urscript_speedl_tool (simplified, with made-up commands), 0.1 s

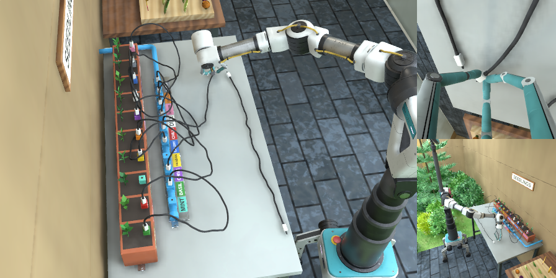R 24 1460 1542, 16 90 41, -96 4 29, 6, tips 0 -17 198, 0 5 195, -6 4 199. Base. Camera 2294, 0 78 62, 100 0 0

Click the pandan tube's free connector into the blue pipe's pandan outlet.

speedl(in_tool([0.019, 0.004, 0.038, 0.00, 0.00, 0.00]), a=5)
rq_move(219)
set_thumb([0.000, -0.025, 0.015])
set_index([0.025, 0.015, 0.020])
set_middle([-0.030, 0.015, 0.025])
set_base([0.000, 0.000, 0.00])
